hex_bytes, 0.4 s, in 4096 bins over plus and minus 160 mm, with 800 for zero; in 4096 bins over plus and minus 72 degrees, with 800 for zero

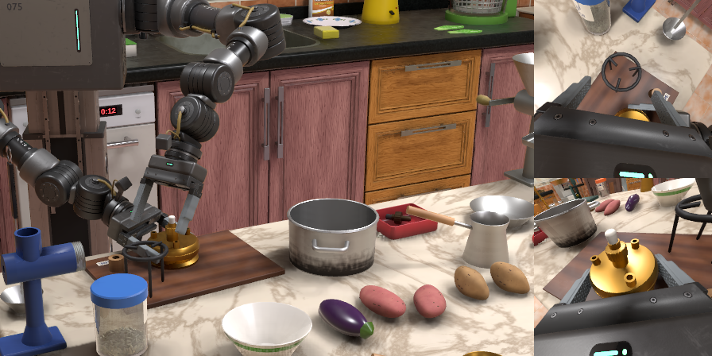R -187 720 1639, 82 32 -46, -49 0 -87, 105. L -199 629 1546, -31 82 -48, -80 5 60, 106. Camera 759, 0 33 94, 100 -1 0

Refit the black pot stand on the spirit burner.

80080080080080080022C8517CB838805858797091
